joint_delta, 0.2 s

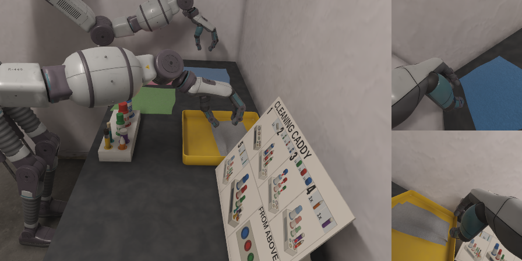R joints 60 52 -51 89 28 -43 46, 863 -368 143, 34 1 -94, 94 -2 34, 38, tips 22 29 153, 30 87 155, 6 87 155. L joints 51 20 3 77 21 -77 -8, 855 425 126, 0 0 -100, -100 0 0, 37, tips 21 -29 153, 30 -86 155, 6 -87 155. Torso joints 529. Base. Camera 716 -1167 611, 6 84 -54, 100 -4 6

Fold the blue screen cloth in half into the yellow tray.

R504481499509491467505500t500500500i500500500m500499500 L499500500497500504499501t500501500i500500500m500500500 B500500500
